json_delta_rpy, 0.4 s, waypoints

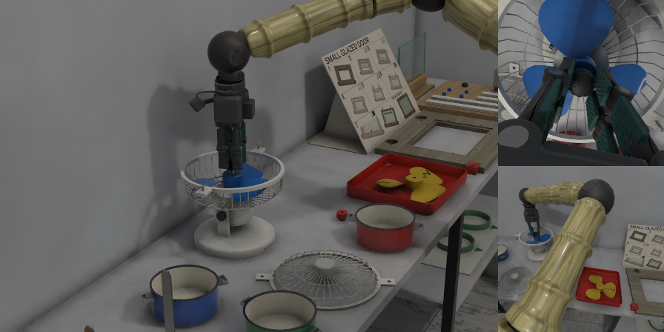R 844 -173 201, 0 -1 -100, 13 -99 1, 26. Camera 294 1286 822, 31 -87 -38, -95 -32 -2

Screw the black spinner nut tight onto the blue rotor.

{"arm": {"position": {"x": 0.4, "y": 0.5, "z": -3.5}, "rotation": {"roll": 0.3, "pitch": 0.3, "yaw": 19.3}, "grip": 0.14}}
